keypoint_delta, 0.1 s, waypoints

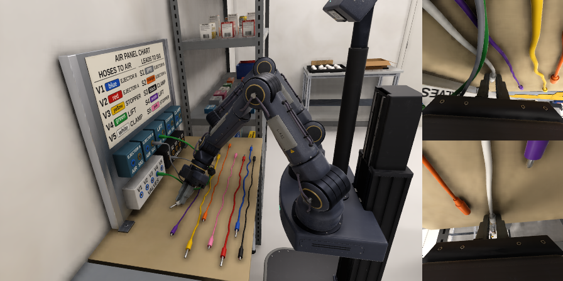R 25 575 1248, 16 77 62, -97 0 25, 13. L -154 574 752, -53 71 -47, 66 0 -75, 13. Base. Camera 1441, -3 42 91, 100 7 0

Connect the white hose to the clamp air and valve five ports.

R500480501488500501512500495 L500480500492500509508500491 B500500500
